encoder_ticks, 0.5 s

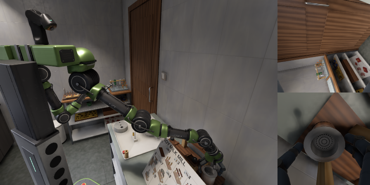R joints 72 48 36 -7 -44 -169, 291 -902 98, 0 0 -100, -18 98 0, 85, tips 0 -51 146, 12 50 147, -12 51 147. L joints -18 5 126 -2 -101 -2, 599 57 311, 90 -28 -33, -30 14 -94, 126, tips 0 103 127, 12 -102 129, -12 -102 129. Torso joints 679. Base. Camera -381 -786 805, 83 43 -36, 46 -89 -1
2869,2596,2452,1969,1546,124,85,0,-51,146,12,50,147,-12,51,147,1847,2110,3487,2031,899,2027,126,0,103,127,12,-102,129,-12,-102,129,679,0,0,2048

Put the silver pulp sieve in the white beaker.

2869,2576,2526,1974,1492,116,69,0,-40,146,12,40,146,-12,40,147,1848,2110,3487,2031,900,2026,126,0,103,127,12,-102,129,-12,-102,129,679,0,0,2048
